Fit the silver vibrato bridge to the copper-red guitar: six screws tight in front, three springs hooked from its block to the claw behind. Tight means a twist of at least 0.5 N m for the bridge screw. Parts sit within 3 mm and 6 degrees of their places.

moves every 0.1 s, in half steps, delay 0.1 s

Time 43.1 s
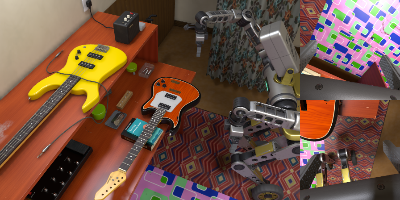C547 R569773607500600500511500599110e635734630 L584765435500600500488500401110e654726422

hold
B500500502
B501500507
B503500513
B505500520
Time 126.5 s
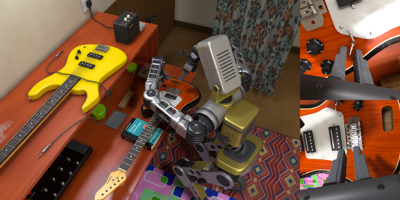C547 R542803575456589490534527590014e624780614 L505829579497600495416495446013e497777510

hold
L500502500500500500486
hold
hold
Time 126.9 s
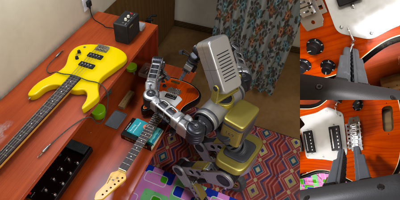C547 R542803575456589490534527590014e624780614 L505829579497600495416495446002e497777510

hold
hold
hold
hold
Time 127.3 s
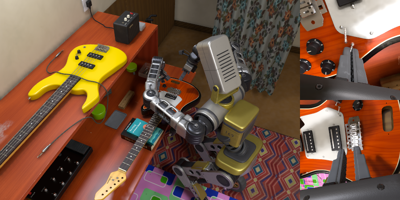C547 R542803575456589490534527590014e624780614 L505829579497600495416495446001e497777510

hold
L500500500
L500496500
L500486500
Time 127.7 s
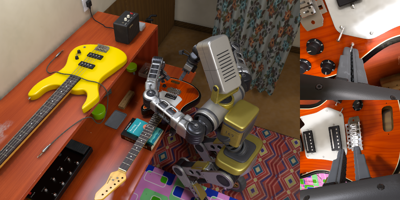C547 R542804575456589490534527590014e624780614 L505829579497600495416495446001e497777510

L501472501
L500466497504488496500
L497468486511468491500
L493474478514452488500
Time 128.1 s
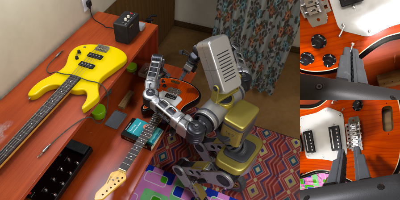C547 R542803576456589490534527590014e624780614 L505823578499600497420498440001e497774510

L493478475514448485500
L493482475512448481500
L493482475510446480500
L493482475509444478500
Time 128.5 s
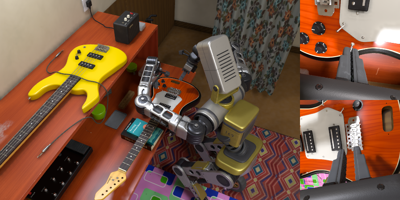C547 R542803575456589490534527590014e624780614 L503818573510599509450513415001e488775499

L493480472509442476500
R488496495496500507500 L493478472509442473500
R467488486492498520500e503506500 L493480472506446473500
R441476473486498536500e500512500 L493482475504450472500
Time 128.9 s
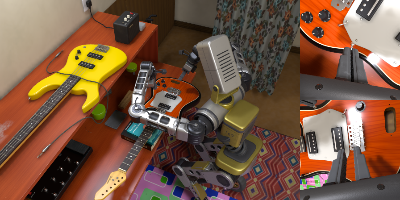C547 R541803575454588489534529590014e624781614 L502814568520596521488524404001e480777486

R415466460480498552500 L493480475503450470500
R402458453477496560500 L492480473500450467500
R399456453476496562500 L492476473498448463500
R412470460481498548500 L493476472497448462500e488506440
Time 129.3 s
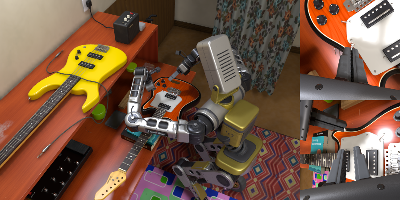C547 R521795566425561475515553584014e622786614 L501809561532588535536522409001e476780475

R434498472491498524500 L493480472497452462500
R454516482 L492480476496460466500
R467516489 L495484482496468472500
R481512494 L497490489498478482500
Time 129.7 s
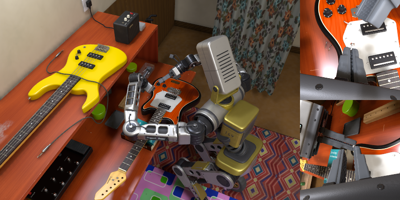C547 R508795560416546470504560580014e612794612 L499804556541580545568506427001e474781463

R493506496 L497496494
hold
R500500500
L500500500500500500500
R496502499
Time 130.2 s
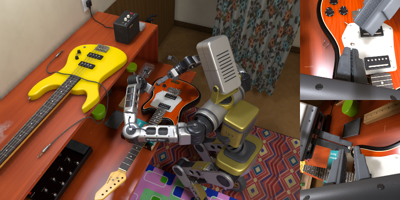C547 R506796559416546471505560580014e610795612 L499804554542577547573502432001e474782459

R487504496499500501500
R480508492497500503500
R476512491
R479512494
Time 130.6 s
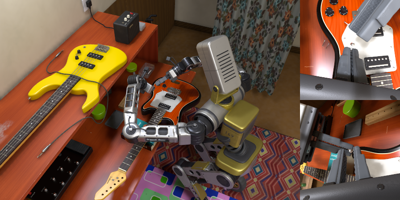C547 R503797558416545470504561579014e608796611 L499804554542577547573502432001e474782459

R483508495
R487506496
R493504496
hold
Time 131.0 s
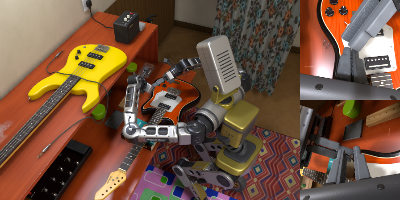C547 R500799557416544470504561579014e604798610 L499804554542577547573502432001e474782459

hold
R499500501500500500486
hold
R500500500
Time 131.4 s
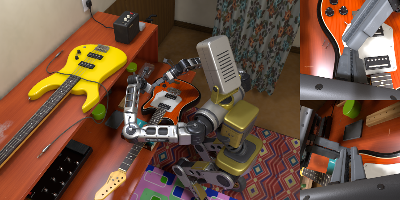C547 R499799557416544470504561579006e604798610 L499804554542577547573502432001e474782459

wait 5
L500500500499500499512
hold
L500500500500500500500
hold
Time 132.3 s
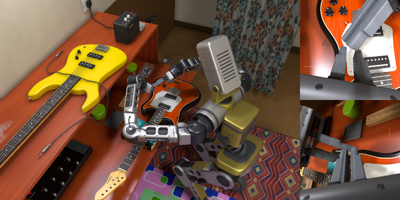C547 R499799557416544470504561579005e604798610 L499804554542577547573501432013e474782460

hold
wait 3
L497496497
L496492496
R501498501 L495490493
